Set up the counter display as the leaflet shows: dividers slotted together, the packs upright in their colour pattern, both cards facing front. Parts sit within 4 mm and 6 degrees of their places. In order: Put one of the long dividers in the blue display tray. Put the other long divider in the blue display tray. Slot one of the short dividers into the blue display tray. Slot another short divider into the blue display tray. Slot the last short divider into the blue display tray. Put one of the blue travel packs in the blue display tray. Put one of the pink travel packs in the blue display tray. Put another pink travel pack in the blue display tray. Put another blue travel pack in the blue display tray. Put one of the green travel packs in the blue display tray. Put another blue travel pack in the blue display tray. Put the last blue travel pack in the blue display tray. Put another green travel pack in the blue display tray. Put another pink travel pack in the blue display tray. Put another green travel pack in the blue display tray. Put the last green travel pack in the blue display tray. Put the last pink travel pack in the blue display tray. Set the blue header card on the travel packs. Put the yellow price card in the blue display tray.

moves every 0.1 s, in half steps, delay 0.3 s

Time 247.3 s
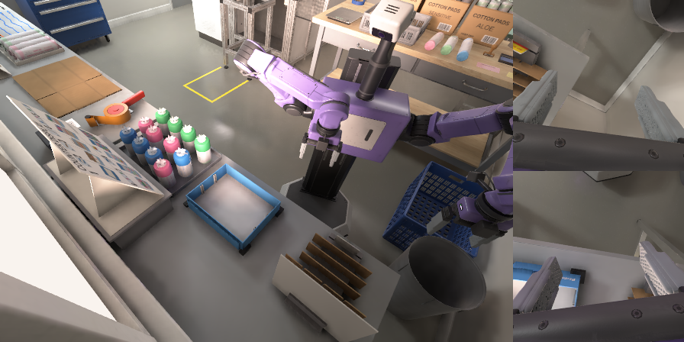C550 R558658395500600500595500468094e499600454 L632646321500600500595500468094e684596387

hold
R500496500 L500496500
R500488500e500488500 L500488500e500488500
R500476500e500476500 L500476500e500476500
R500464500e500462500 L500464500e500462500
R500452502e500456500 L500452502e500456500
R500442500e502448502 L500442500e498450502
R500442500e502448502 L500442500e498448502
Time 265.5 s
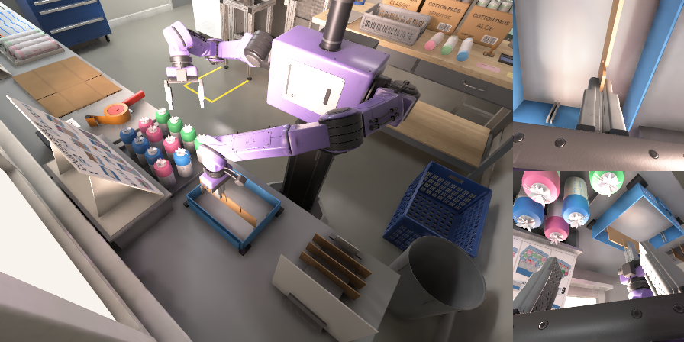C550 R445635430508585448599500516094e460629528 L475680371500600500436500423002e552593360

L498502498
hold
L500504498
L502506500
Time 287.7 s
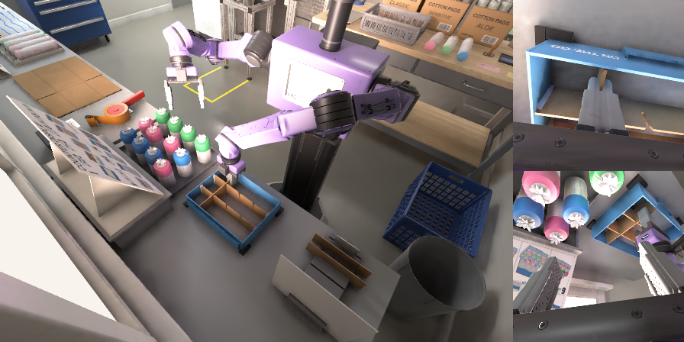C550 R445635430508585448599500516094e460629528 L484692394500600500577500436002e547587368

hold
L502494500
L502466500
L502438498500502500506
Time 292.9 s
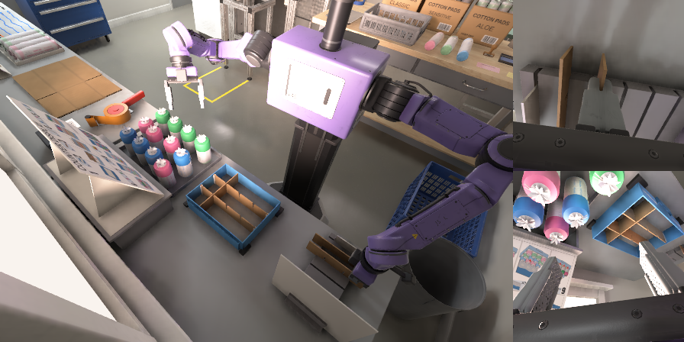C550 R445635429508585448599500516094e460629528 L581688306500600500436500423002e645597345

L450464546502470502500e485484493
L435490559500460502500e475482486
L427498567500458504500e463478481
L422498574500458504500e456470479
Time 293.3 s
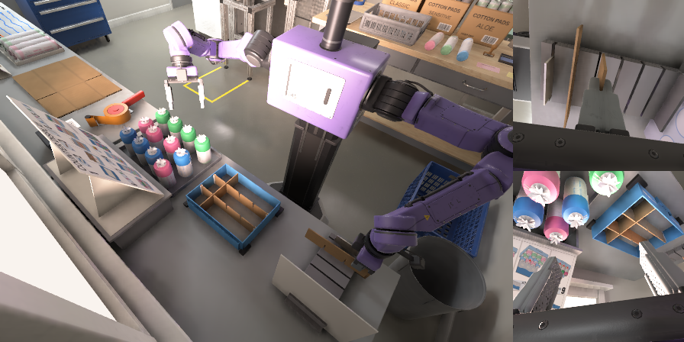C550 R445635430508585448599500516094e460629528 L577673310499600500439499421002e649594348

L420498574502458506500e446468478
L420498574500458506500e436468477
L420498574500456506500
L420498574500456506500
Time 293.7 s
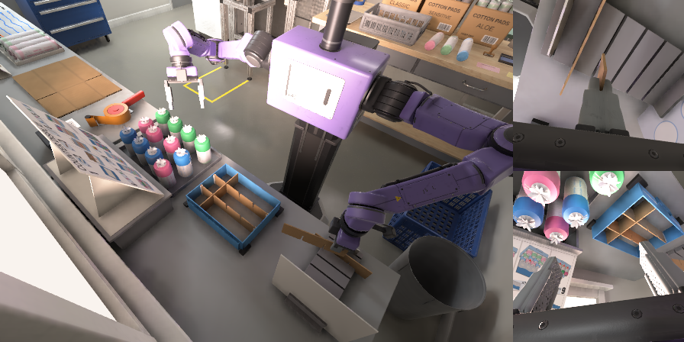C550 R445635430508585448599500516094e460629528 L563671324497600499465498406002e642590345

L420500574502458506500
L420500574502458506500e408464491
L420498574502458506500e406466497
L420498574500458506500e404470503
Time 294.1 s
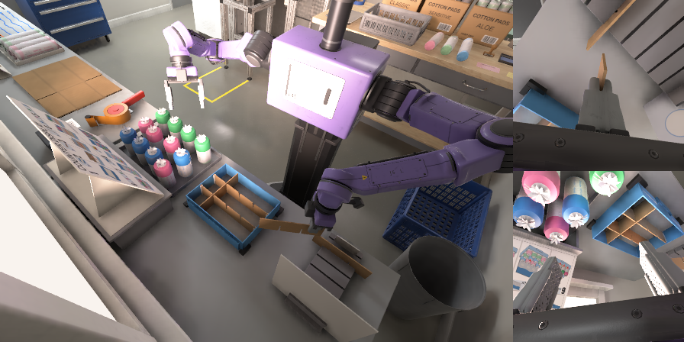C550 R445635430508585448599500516094e460629528 L547671338495600497494497400002e629582341

L420498574500458506500e399472508
L420498574500458506500e396472516
L420498574500458506500e396474524
L420498574500458506500e395476534
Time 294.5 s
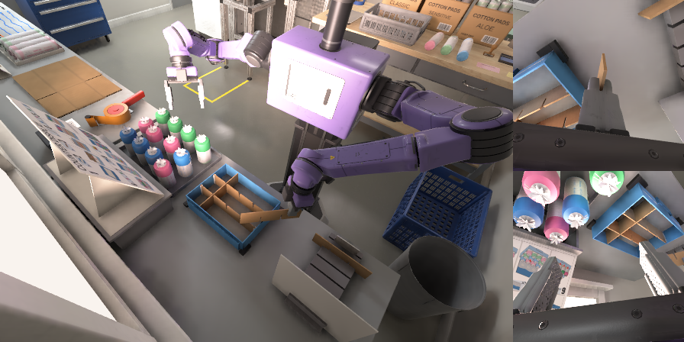C550 R445635430508585448599500516094e460629528 L533671352493600495521497402002e610576340

L420498574500458506500e399480540
L420496572502458506500e402482549
L420498572502458506500e406486553
L425498568500458506500e414490556
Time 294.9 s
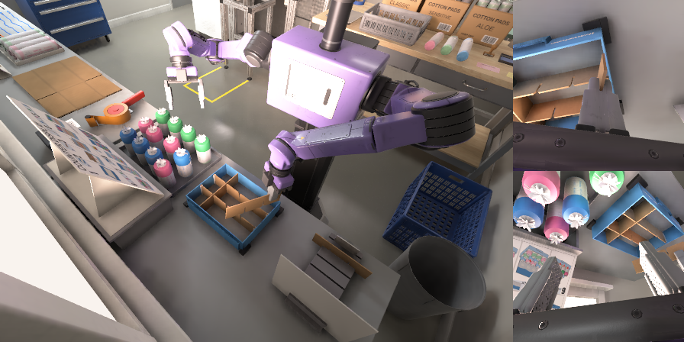C550 R445635430508585448599500516094e460629528 L518671366492599492547497412002e590571344

L433500563500460506500
L448510546500472504500
L466520529500484504500
L485518513
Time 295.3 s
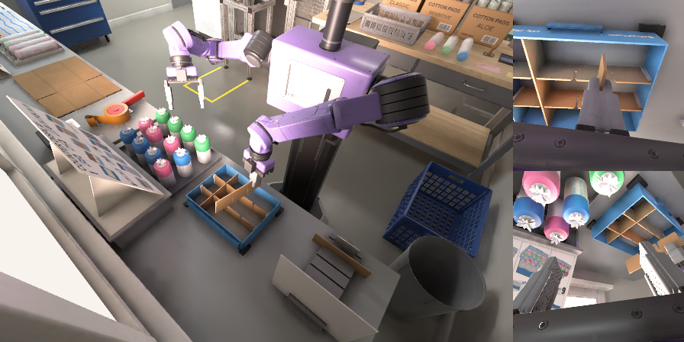C550 R445635430508585448599500516094e460629528 L503671379492599490570499428002e572568354

hold
hold
hold
hold
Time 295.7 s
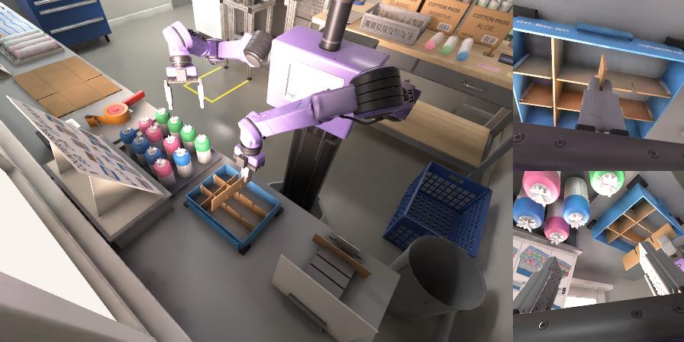C550 R445635430508585448599500516094e460629528 L498674384491599489577500436002e563569361

L498502500500500498500
L498508500502500498500
L500512498504500496500
L500512498
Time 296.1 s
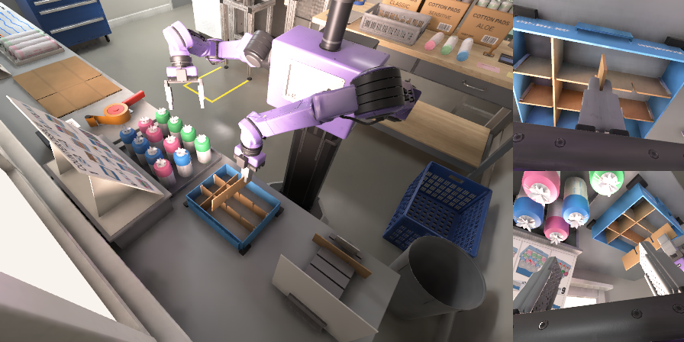C550 R445635430508585448599500516094e460629528 L498674384491599489577500436002e563569360

L500512498504500498500
L500514500504500496500
L500512500504500496500
L500512500504500496500
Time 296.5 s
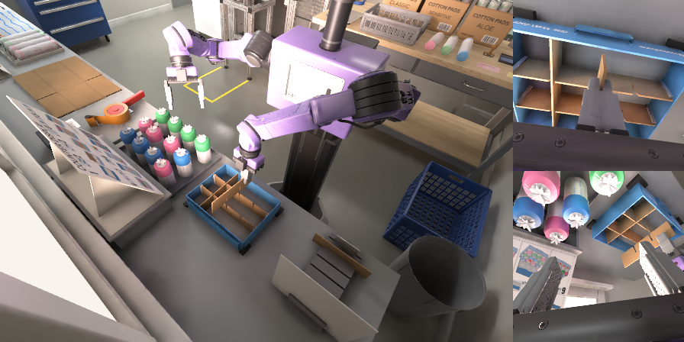C550 R445635430508585448599500516094e460629528 L497676384493599491577500436002e562571360

L502510500506500496500
L502510502506500494500
L502508500506500494500
L500508500506500494500e499520490
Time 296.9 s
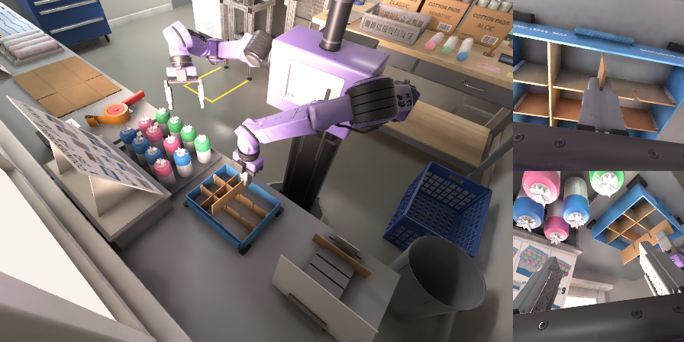C550 R445635430508585448599500516094e460629528 L497678384495600494577500436002e561573359

L498508498504500496500e501520488
L498508498504500496500e499516492
Le498508498
hold
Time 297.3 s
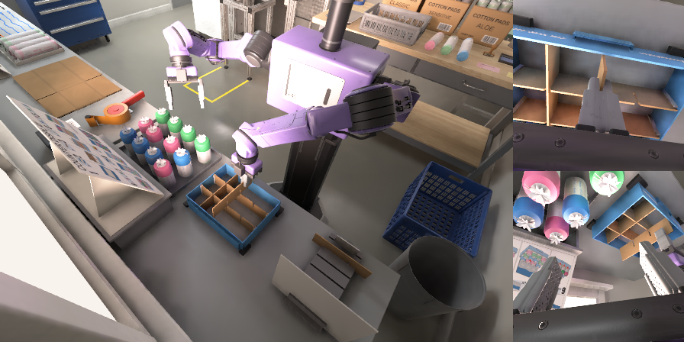C550 R445635430508585448599500516094e460629528 L497680384499600498577500436002e561576357

hold
hold
L500518500
L500538500
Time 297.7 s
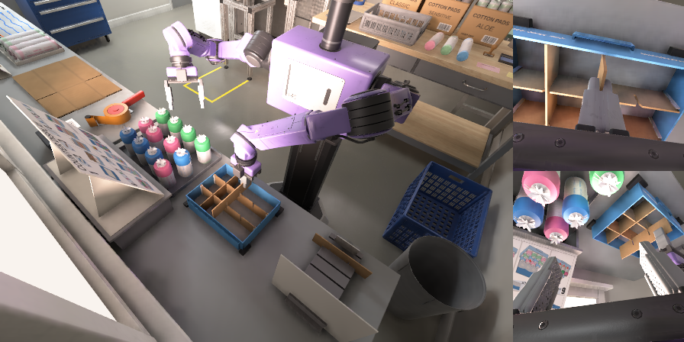C550 R445635430508585448599500516094e460629528 L497681384500600500577500436002e561578356

L500550500
L500550502e486532499
L500540500500500500500
L500528500
hold
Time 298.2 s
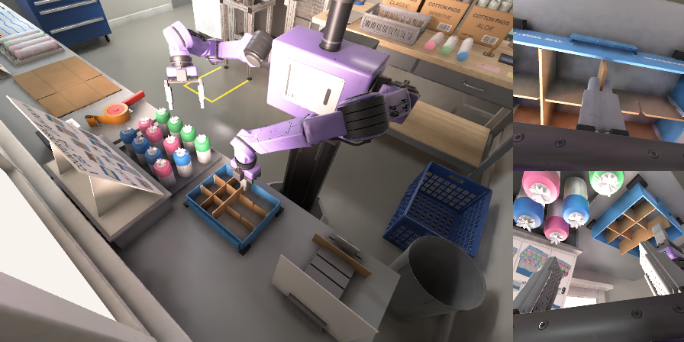C550 R445635430508585448599500516094e460629528 L497686384500600500577500436002e559581357

L500504500500500500522
hold
hold
hold
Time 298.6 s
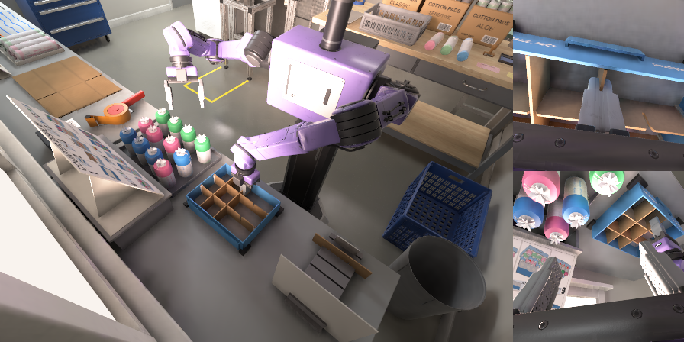C550 R445635430508585448599500516094e460629528 L497692384500600500577500436002e557585357

R498504498502500500481 L502496500
R493522487512502501500 L502468500
R488544473524502502500 L504438498500502500506
R483562463532504504500 L515428487500508500500e537456485
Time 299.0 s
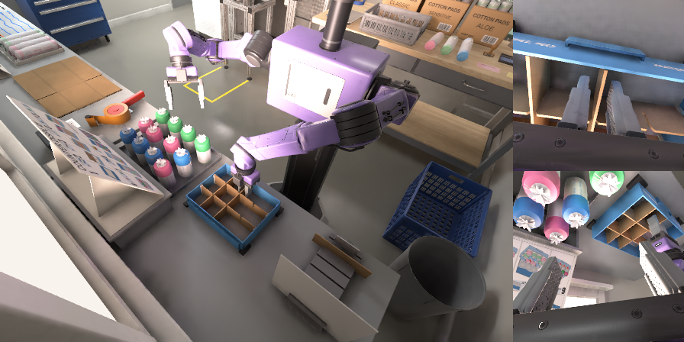C550 R445635430508585448599500516094e460629528 L497692384500600500577500436024e557585357

R479572456536504505500 L534438475500516500500e552464472
R479576456538504505500 L558464454500528500500e567478459
R479576456538506507500 L575484442500538500500e580490450
R477574456538506507500 L585498432500542498500e586500448
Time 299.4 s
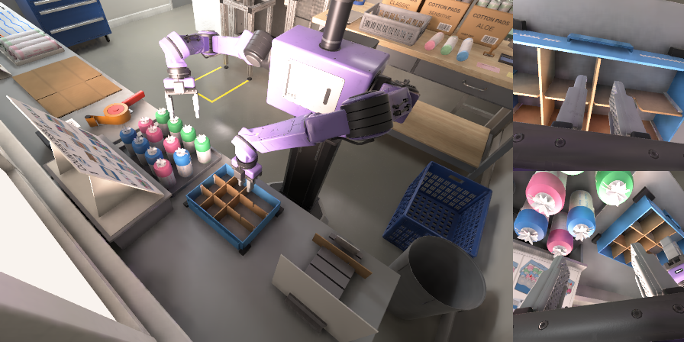C550 R442643425506592462599499514075e454620525 L499682383500600500575500434030e561579356

R477570458538504507500 L587502432500544498500e592504451
R483560465532504504500 L587502432500544498500e598506457
R488546471522502504500 L587502432500544498500e601510464
R493526483512502503500 L587502432500542498500e605512470
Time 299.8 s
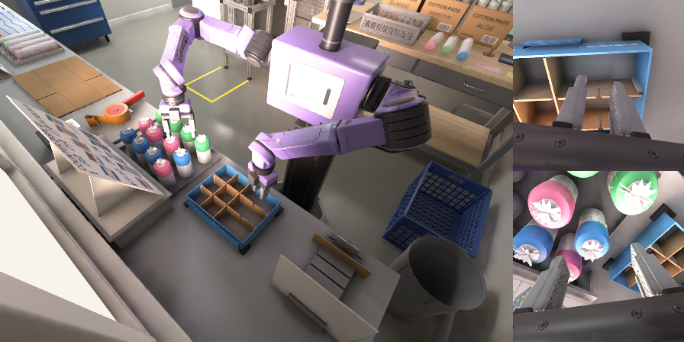C550 R438658417502599486599499511075e442596510 L513679372500600500557500418030e575576347

L587500434500542500500e608516476
L589500435500544500500e612518484
R502498500498500500500 L589502435500544498500e609522492
L587502432498544498500e608526500
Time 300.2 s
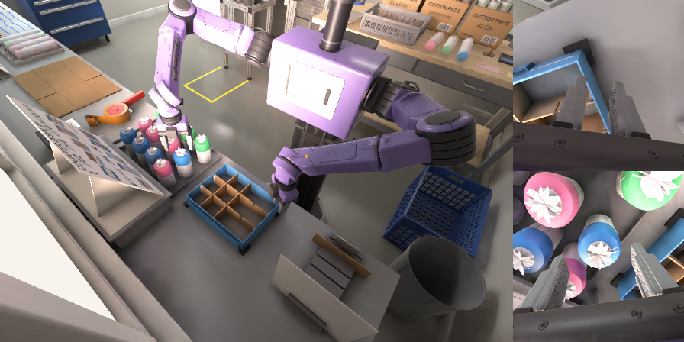C550 R436666412500600500600500509075e439584491 L527679360500600500535500406030e594578340

R500500498 L588502430498544498500e608528508
L588502430498544500500e607530516
L589502433500544498500e603534522
L588500430500542498500e600536530
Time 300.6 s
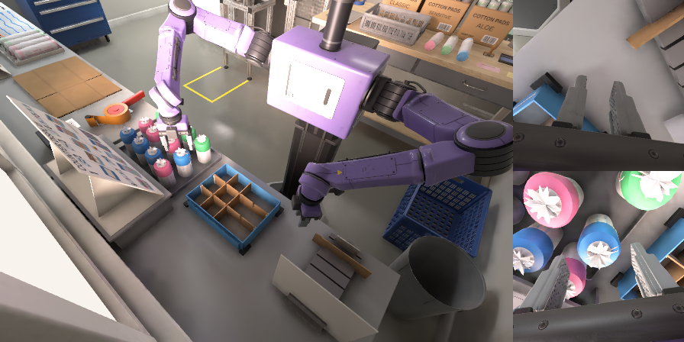C550 R436666412500600500600500509075e439584491 L544679348499600500506500400030e616582338

L588502430500542498500
L588502430498544500500
L587502432498544498500
L587502432498542498500
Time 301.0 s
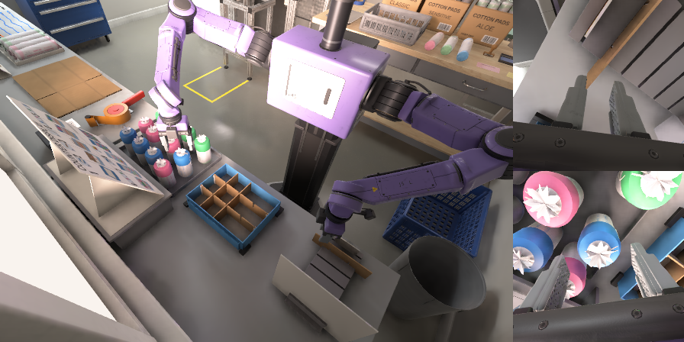C550 R436666412500600500600500509075e439583491 L560679335499600500478500403030e636589342

L585502434500540498500
L571500443500534498500
L551500460500526498500
L528500478
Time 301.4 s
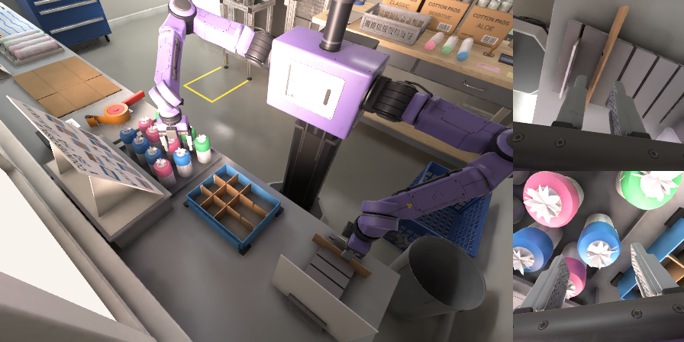C550 R436666412500600500600500509075e439584491 L578680321499600500448500414030e651597350

hold
hold
L500500498
hold
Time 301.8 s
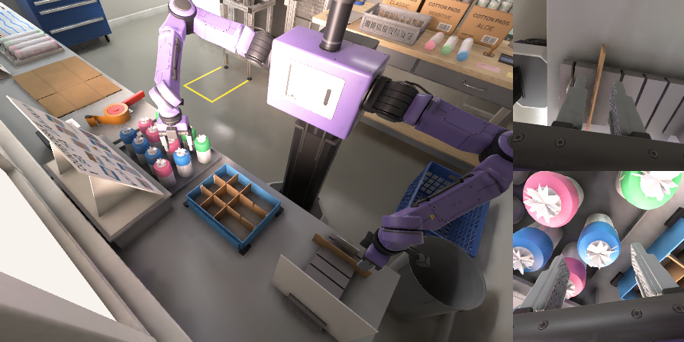C550 R436666412500600500600500509075e439584491 L587680315500600501436500423030e657602354

L500518500
L500548500
L500564500
L500560498
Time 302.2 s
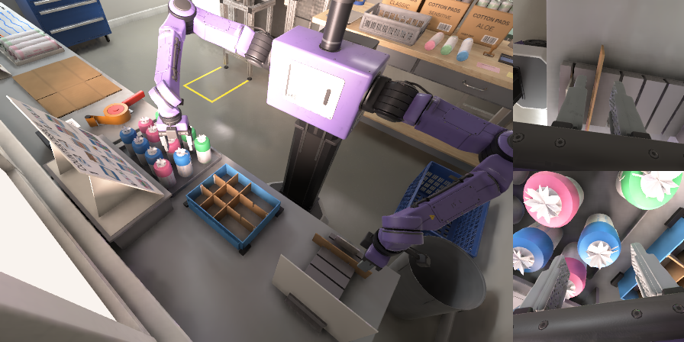C550 R436666412500600500600500509075e439584491 L587680314500600500436500423030e657602354

L500540500
hold
hold
L500500500
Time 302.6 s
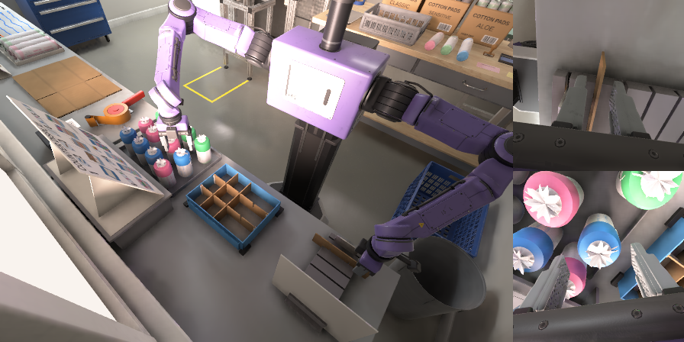C550 R436666412500600500600500509075e439584491 L587691314501600501436501423030e654600351

L500500500498502500470
hold
L500500500500500500500
hold
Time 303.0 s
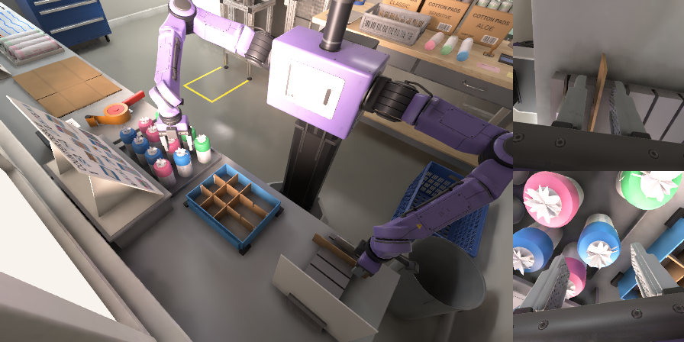C550 R436666412500600500600500509075e439584491 L587692314500600500436500423030e653600351

L500480500
L500444500
L494410504
L485396513
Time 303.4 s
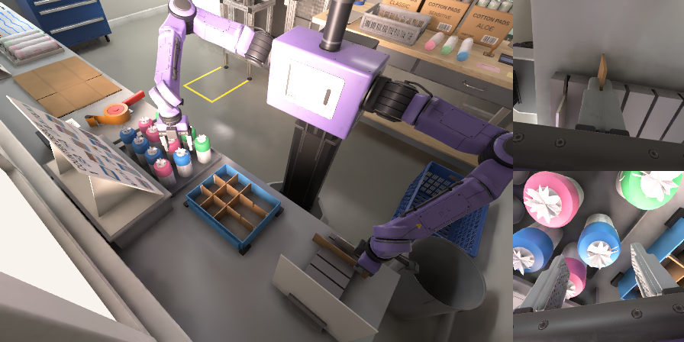C550 R436666412500600500600500509075e439584491 L587692314500600500436500423002e653600351

L474412522500490500500
L462448531502476502500
L449480540502464504500
L436496547502458504500e472472476
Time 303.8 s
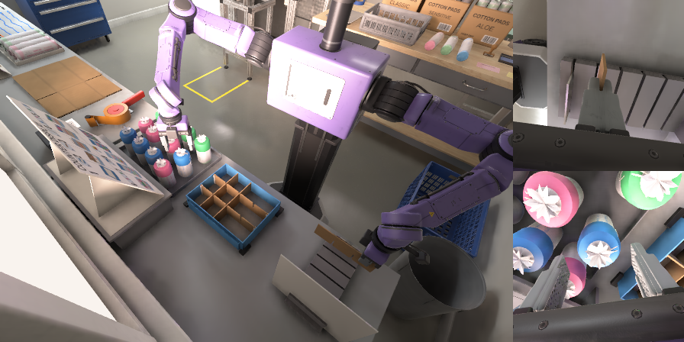C550 R436666412500600500600500509075e439584491 L586678315500600499436499423002e657601354

L430498555500458504500e462470471
L427498557500458504500
L427498557500458506500
L427498557500458506500
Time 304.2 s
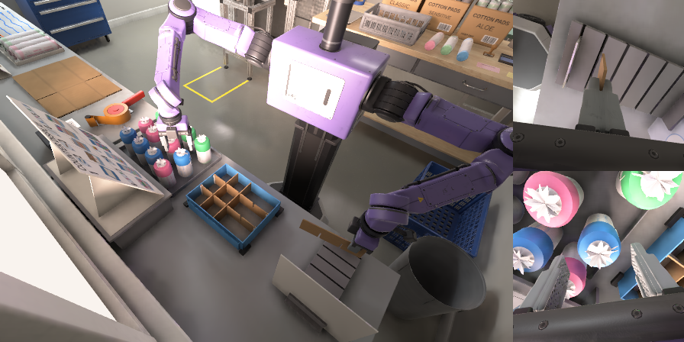C550 R436666412500600500600500509075e439584491 L576672323498600499456499410002e654598352

L427500559502458506500
L427500557502458506500e430462473
L425498556500456506500e424466474
L425498556500456506500
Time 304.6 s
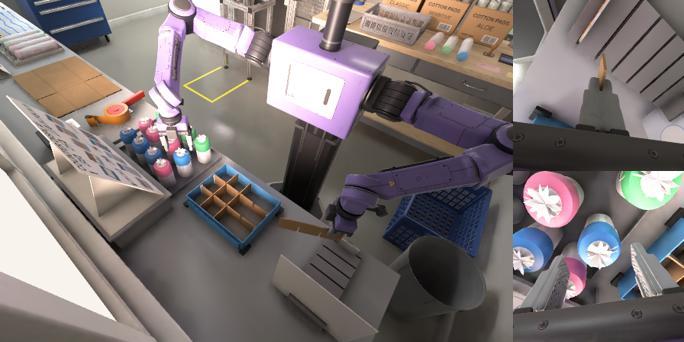C550 R436666412500600500600500509075e439584491 L562671334496600498482497402002e645590346

L427498557500458506500
L427498557500458506500
L425498556500458506500e406468493
L425498556502458506500e406474499
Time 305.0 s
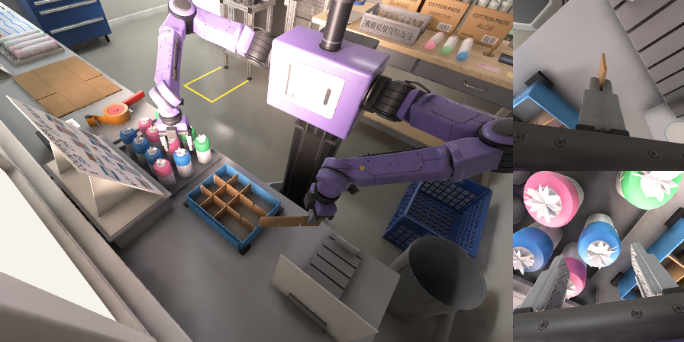C550 R436666412500600500600500509075e439583491 L548671345494600496511497401002e630583341

L426498554502458506500e405476505
L428498555500458506500e405474513
L428498555500458506500e402476521
L427498557500458506500e404478527
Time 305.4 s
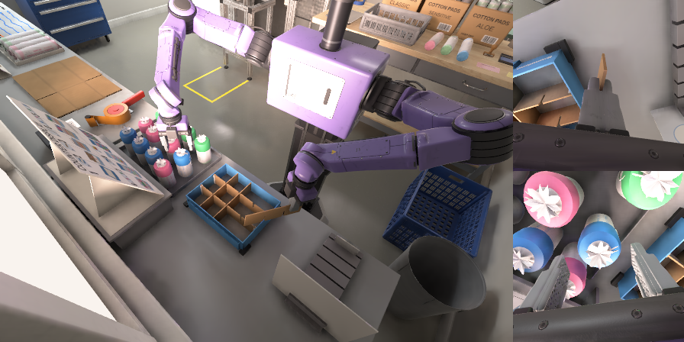C550 R436666412500600500600500509075e439583491 L534671355492600494538497407002e612576339

L428498555500458506500e409482531
L434498551500458506500
L445504542500466504500
L462516529500478504500
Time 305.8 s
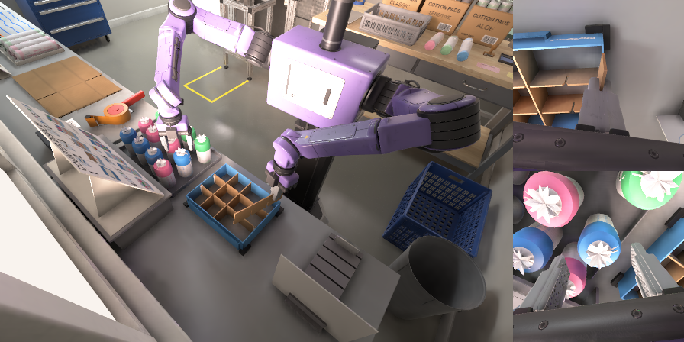C550 R436666412500600500600500509075e439583491 L521671366492599491562498421002e593571343

L479522516502490502500
hold
hold
hold
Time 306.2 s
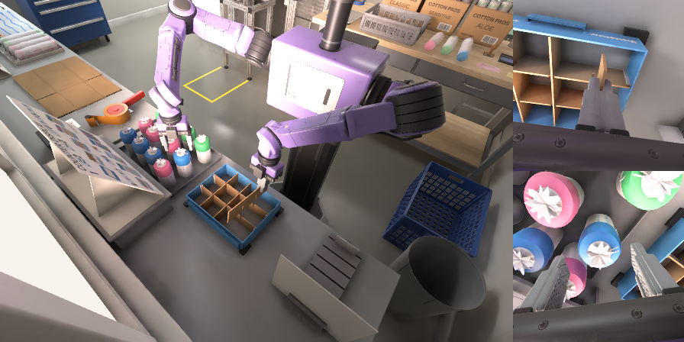C550 R436666412500600500600500509075e439584491 L511673373492599489576499435002e578569349

hold
L500500500
L500506500
L500510500502500498500
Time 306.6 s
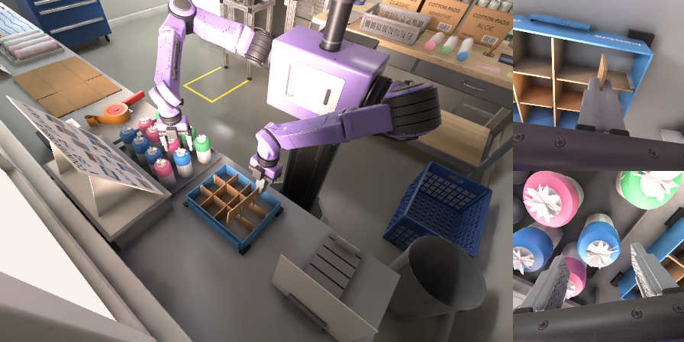C550 R436666412500600500600500509075e439584491 L511674373491599490577500436002e577570350

L500512500502500496500
L498512498504500496500
L498514498504500496500
L500514500504500496500e499520490
